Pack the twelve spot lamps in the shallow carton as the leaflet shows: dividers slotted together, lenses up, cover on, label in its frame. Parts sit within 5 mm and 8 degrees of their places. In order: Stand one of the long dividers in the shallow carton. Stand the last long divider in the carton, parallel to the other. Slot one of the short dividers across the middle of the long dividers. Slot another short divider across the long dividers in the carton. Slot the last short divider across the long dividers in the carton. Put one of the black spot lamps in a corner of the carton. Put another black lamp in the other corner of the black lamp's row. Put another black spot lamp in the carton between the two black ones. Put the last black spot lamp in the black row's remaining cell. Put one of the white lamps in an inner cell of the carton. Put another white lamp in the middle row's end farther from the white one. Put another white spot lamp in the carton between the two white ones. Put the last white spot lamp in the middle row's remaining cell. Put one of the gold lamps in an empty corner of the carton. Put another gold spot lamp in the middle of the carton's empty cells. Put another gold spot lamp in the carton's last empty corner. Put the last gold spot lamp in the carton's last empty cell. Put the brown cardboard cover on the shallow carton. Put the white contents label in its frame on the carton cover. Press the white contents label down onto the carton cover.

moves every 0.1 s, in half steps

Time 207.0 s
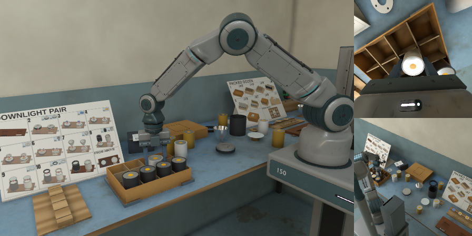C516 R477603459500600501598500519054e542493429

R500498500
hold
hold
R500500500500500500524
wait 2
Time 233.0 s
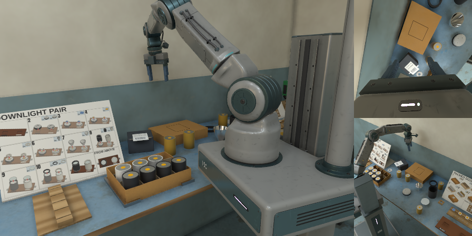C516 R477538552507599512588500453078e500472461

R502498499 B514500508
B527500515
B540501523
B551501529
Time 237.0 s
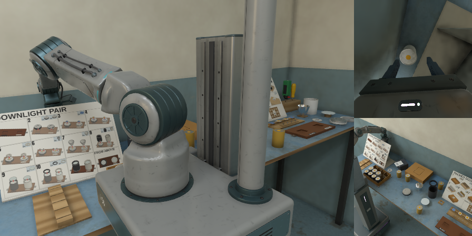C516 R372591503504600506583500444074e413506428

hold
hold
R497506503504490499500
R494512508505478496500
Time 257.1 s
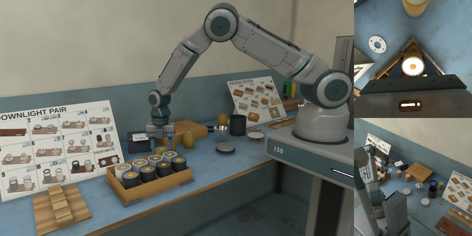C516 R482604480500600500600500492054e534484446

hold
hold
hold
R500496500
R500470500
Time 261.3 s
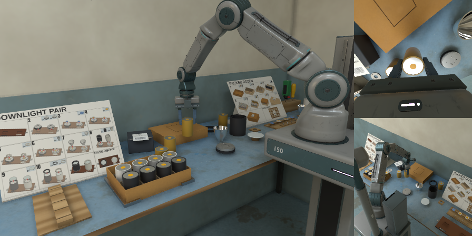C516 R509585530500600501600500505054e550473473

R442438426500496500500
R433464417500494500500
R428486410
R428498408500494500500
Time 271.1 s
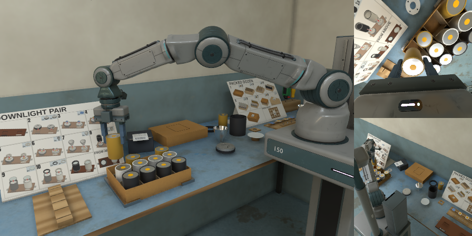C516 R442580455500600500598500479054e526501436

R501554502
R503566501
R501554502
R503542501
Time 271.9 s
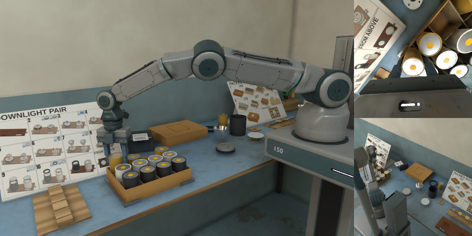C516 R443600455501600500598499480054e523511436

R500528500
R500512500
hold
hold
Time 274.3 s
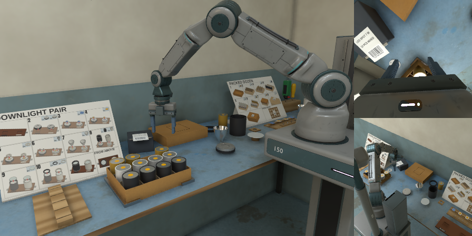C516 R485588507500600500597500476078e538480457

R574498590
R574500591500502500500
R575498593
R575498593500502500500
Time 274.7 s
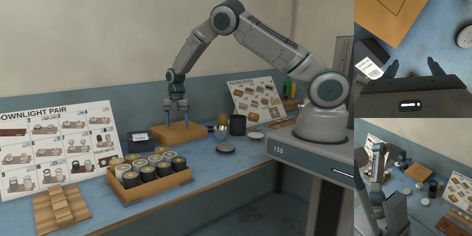C516 R500588525500600500597500475078e543478468

R574498591
R574500591500502500500
R574500591
R574500591500502500500
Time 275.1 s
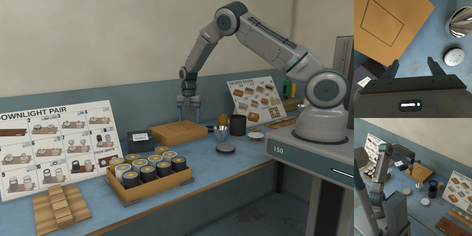C516 R515588544500600500597500474078e549478480

R574498591
R574498591502504499500
R572500592
R572500592500502500500
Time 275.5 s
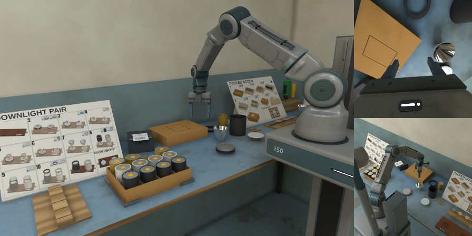C516 R530588562500600500596500472078e554480491

R575500593
R575500593501502502500
R574498591
R574498591500502500500
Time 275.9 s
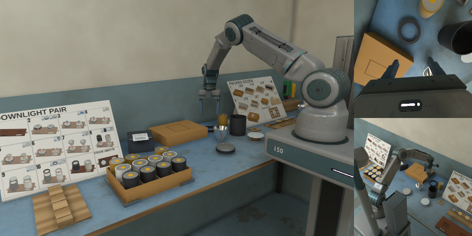C516 R545588580500600500596500471078e562486504

R575500593500502500500
R573502594
R572500590502502499500
R571500588502502499500
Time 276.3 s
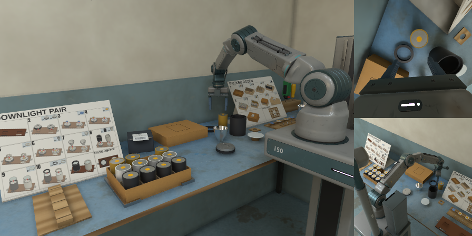C516 R560588598500600500595500470078e571495516

R559510571
R539526548501502502500
R518530523
hold
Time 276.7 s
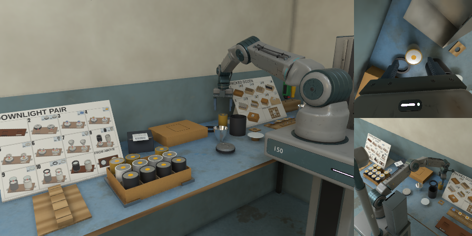C516 R567592607500600500595500469078e578506524

R501504502
hold
hold
R502530499
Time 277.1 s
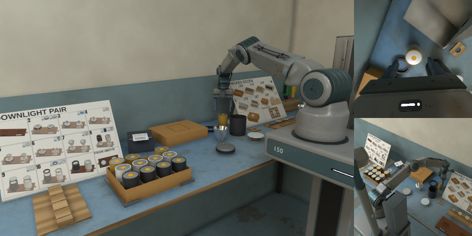C516 R567592607500600500595500469078e578506524

R503558497499500498500
R503570497
R500552500
R500528500
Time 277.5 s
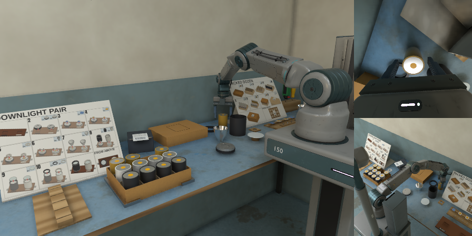C516 R567604607501600500595499469078e578512526

hold
hold
hold
R500500500500500500460
R500500500500500500460
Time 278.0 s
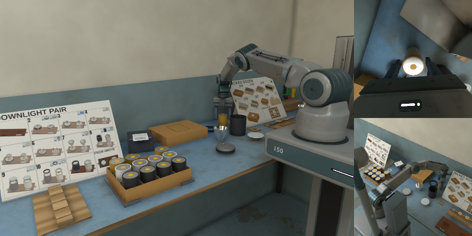C516 R567605607501600500595499469054e578513526

R500500500500500500460
R500500500500500500490
R500482500500500500490
R500452500500500500490
R496418495
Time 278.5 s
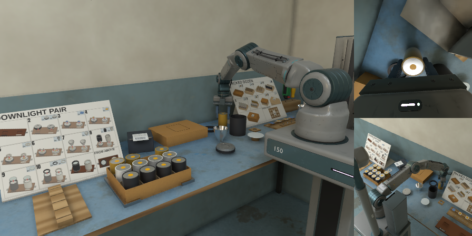C516 R567601607500600500595500469054e578511526

R491398484
R477396468
R462408447
R449432428500498500500
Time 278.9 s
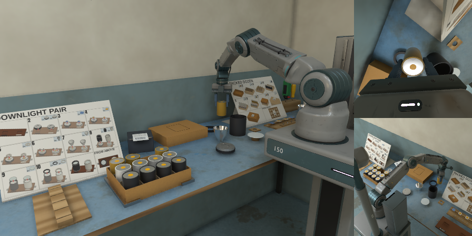C516 R563582601500600500595500469054e575496518

R438458415
R434480408499498498500
R433492406499498498500
R433498406
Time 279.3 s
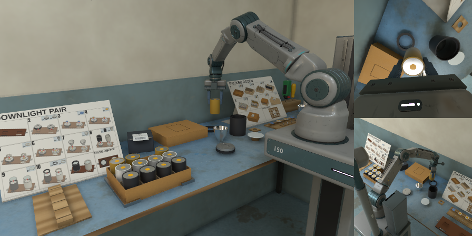C516 R550576584501600500596499470054e567482505

R433500406500498500500
R433500406
R433500406498496501500
R433500406
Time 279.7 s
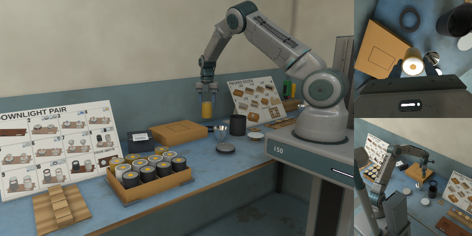C516 R537577565500600500596500472054e561475492

R433502406
R433502404500498500500
R433500406
R433500406499498498500
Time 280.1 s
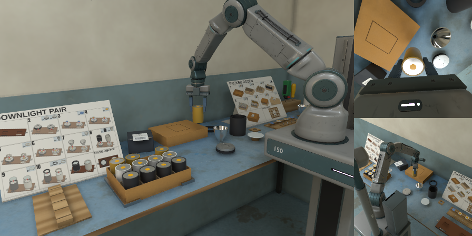C516 R523577547500600500596500474054e556471480

R433500406
R432502407500498500500
R433502406
R433502406498496501500
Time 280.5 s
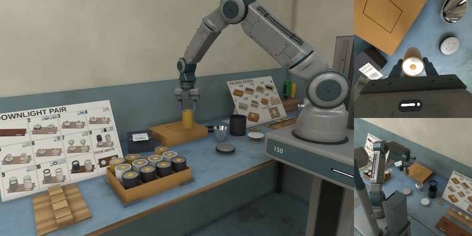C516 R509578528500600500597500474054e551469469

R433500406
R433500406
R433500406500498500500
R432502407
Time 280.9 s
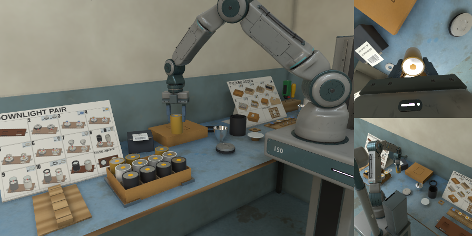C516 R496578509500600500597500476054e547470459

R432502407500498500500
R433502406500498500500
R433500406
R434502408500496500500
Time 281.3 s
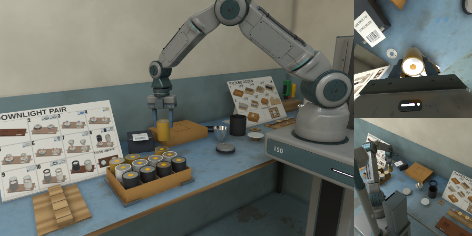C516 R482579491501600500597499477054e543473448

R434502408
R441502416
R453500433
R469500457
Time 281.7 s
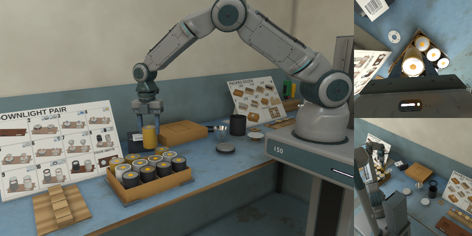C516 R470579474501600500598499479054e539477440

R486498482
hold
hold
hold
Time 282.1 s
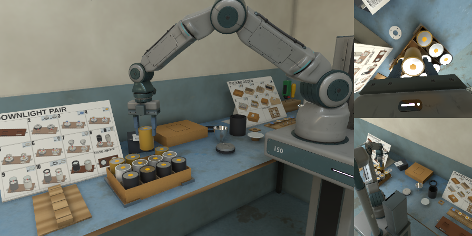C516 R468579472501600500598499479054e538478439

R500500500500498500500
hold
R503514501
R503542501
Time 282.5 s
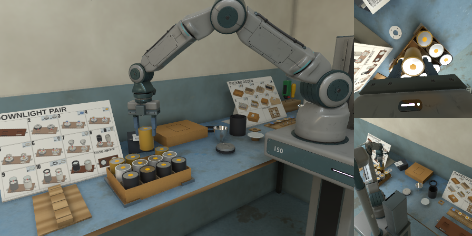C516 R468580472500600500598500480054e538478439

R504562501
R502560499500498500500
R502548499
R502542499
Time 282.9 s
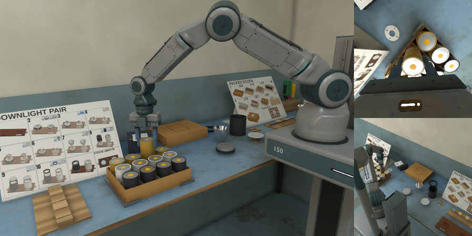C516 R469591472501600500598499480054e534484440

R500546500
R500552500
R500548500
R500538500
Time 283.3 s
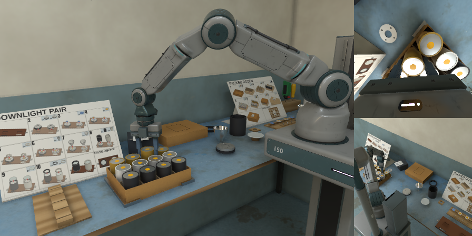C516 R469601472501600500598499480054e531489441

R500520500
R502508499
hold
hold
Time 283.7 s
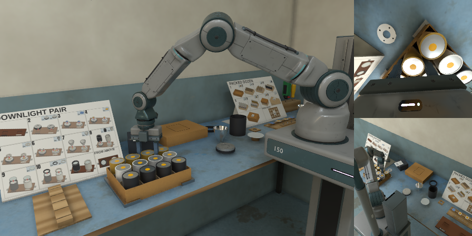C516 R469604472500600500598500481054e530491441

R500502500500500500524
hold
R500500500
hold
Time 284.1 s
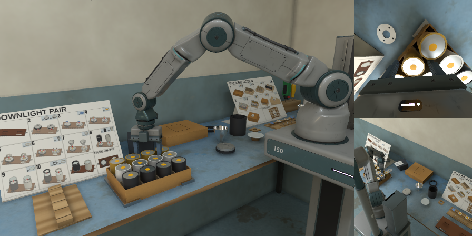C516 R469604472500600500598500481078e530491441

R500482500
R500454500
R499430509503500501500
R497426522508498504500
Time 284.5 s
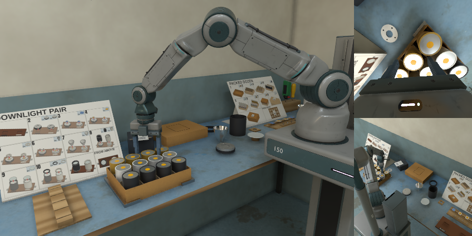C516 R469597472500600500598500480078e533486441

R492444547514494510500
R489472569520490517500
R487496588526488521500
R485504595528486522500
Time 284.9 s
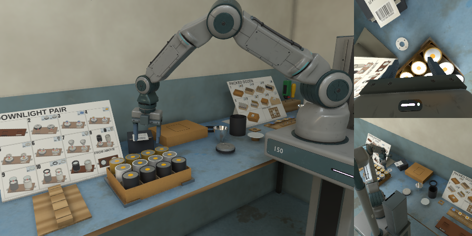C516 R467589485489599513598512487078e536481441

R483504596530486522500
R484504598530486522500
R485504595531486524500
R485504595529488524500
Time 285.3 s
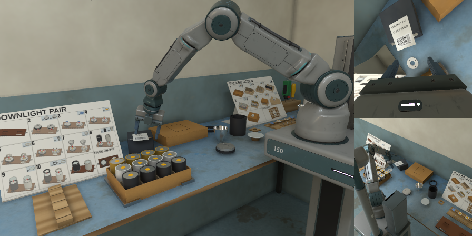C516 R464590504473591530596528501078e535482446

R485500583526488521500
R488500567520490517500
R493500542514494510500
R498500520
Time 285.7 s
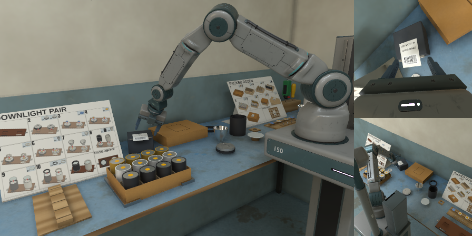C516 R461590518460582540592538512078e535483452

hold
R499500498501500502500
hold
hold
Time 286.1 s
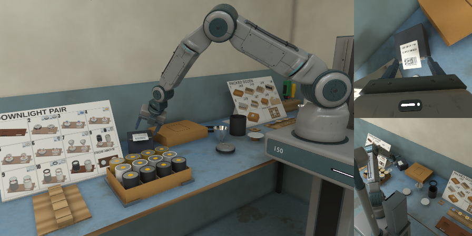C516 R461590518459582541591539512078e535484452

B499500500
B492500500
B478500501
B461500501
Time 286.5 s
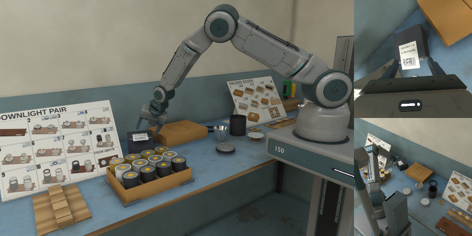C516 R463591519460582541591539513078e538484454

B448500501
B440500501
B438500502
B442500502
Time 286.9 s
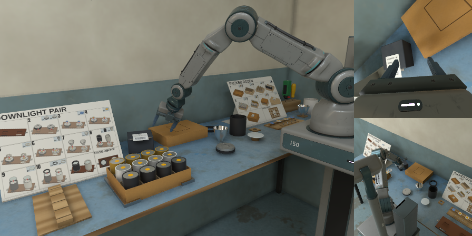C516 R482591531459582541591539513078e556484466

B451500502
B464500501
B481500501
hold
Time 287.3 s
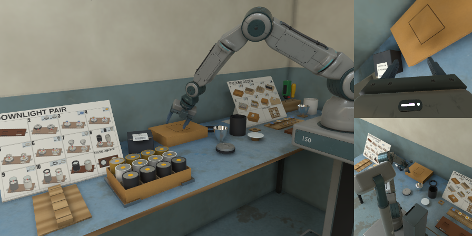C516 R496590539459582541591539513078e570484474

hold
hold
hold
hold
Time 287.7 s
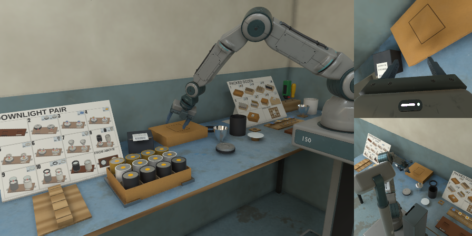C516 R495590539459582541591539513078e569484473

hold
R498526501500500500509
R499552503
R497572503
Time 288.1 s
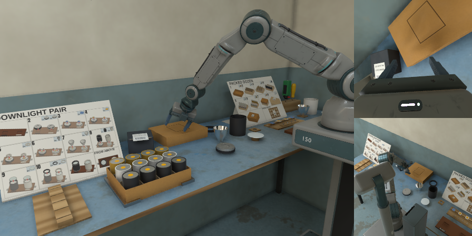C516 R495595539459582541591539513087e568487475

R495566504500500500500
R499552503
R500538500
R500528500
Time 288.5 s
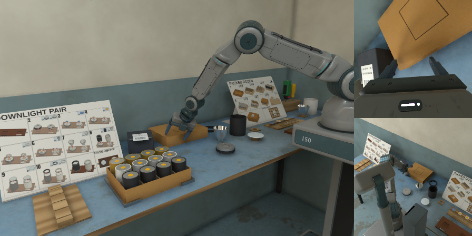C516 R494606539459582541591539513087e564494477

R499522498
R494516496
R489516491
R483514487
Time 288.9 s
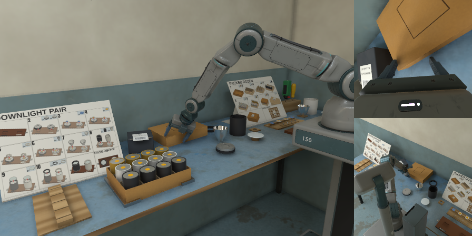C516 R493608539458581541590541513087e563496477

R483514487
R486512488
R488512489
R494510494
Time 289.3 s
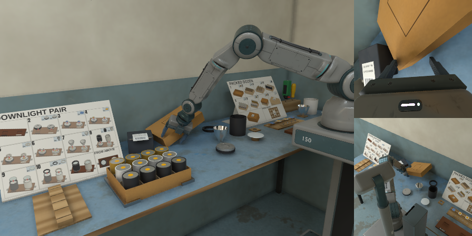C516 R489608536458581541590541513088e562498474

R499510496
hold
hold
R503508503507494502500
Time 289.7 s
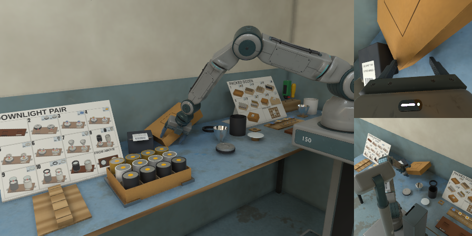C516 R488609536458581541590541513088e562499474

R500508506517488507500
R499508509525484511500
R499508509527484512500
R499508511528482514500
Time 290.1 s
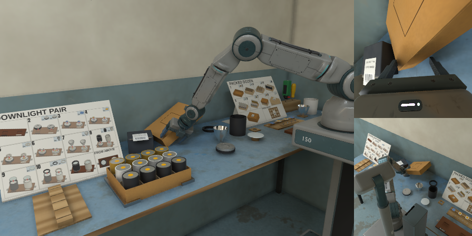C516 R487609537447570547585546527087e561500473

R499506511525482513500
R499504504518488505500
R498502501510496497500
R499498498506500492500
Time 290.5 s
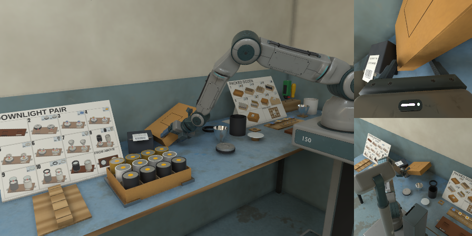C516 R487609538439560551579546540087e560503472

R500494500504500492500
R501490502497500499500
R501486504489502510500
R504482507481504519500
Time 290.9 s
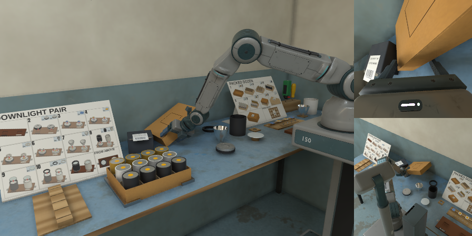C516 R487607538439561550579547539087e561501473

R502478508476506525500
R503478510473506528500
R503478510474506530500
R504478511473508528500
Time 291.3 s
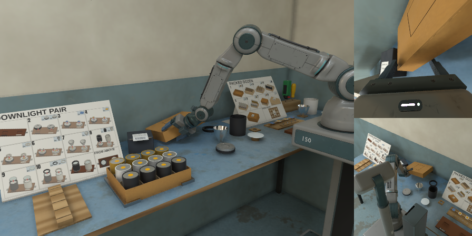C516 R488603541430557543570567526087e566495489

R503480510473508528500
R504480511473508528500
R504482513473510528500
R504480513473512528500
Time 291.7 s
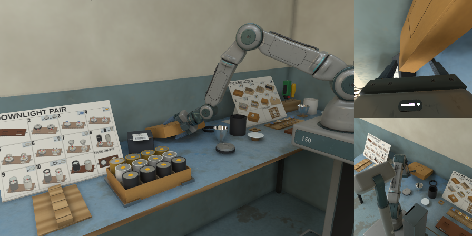C516 R489599543422550538557582508087e573493501

R506482513473512528500
R507484515473512526500
R508486516473512526500
R507488515473514526500
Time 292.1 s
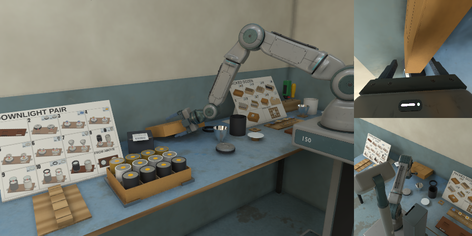C516 R490595546417542537540591487087e578493511

R507488515475514525500
R506490513478514522500
R506492511481512519500
R504496505489508512500
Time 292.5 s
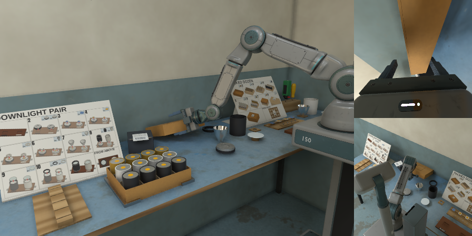C516 R491593548415535538524592469087e582495518

hold
hold
R500500500500500500460
R500500500500500500460
